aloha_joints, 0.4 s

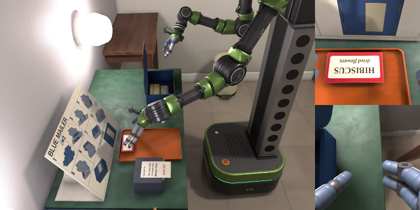R joints 9 -11 120 43 -85 78, 493 -201 136, 50 -2 -87, -5 -100 0, 39, tips 0 -29 145, 12 28 146, -12 28 147. L joints 25 27 57 50 -83 36, 699 369 62, 61 -4 -79, -14 -99 -6, 126, tips 0 75 145, 12 -74 147, -12 -74 147. Torso joints 651. Base. Camera 591 1269 953, -1 -77 -64, -100 6 -5
[0.434, 0.471, 1.000, 0.881, -1.445, 0.623, 1.00, 0.000, 0.075, 0.145, 0.012, -0.074, 0.147, -0.012, -0.074, 0.147, 0.157, -0.197, 2.089, 0.755, -1.486, 1.360, 0.31, 0.000, -0.029, 0.145, 0.012, 0.028, 0.146, -0.012, 0.028, 0.147, 0.651, 0.000, 0.000, 0.000]

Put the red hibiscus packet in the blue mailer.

[0.456, 0.592, 0.753, 0.897, -1.373, 0.507, 1.00, 0.000, 0.075, 0.145, 0.012, -0.073, 0.147, -0.012, -0.074, 0.147, 0.157, -0.199, 2.091, 0.755, -1.486, 1.360, 0.31, 0.000, -0.029, 0.145, 0.012, 0.028, 0.146, -0.012, 0.027, 0.147, 0.651, 0.000, 0.000, 0.000]
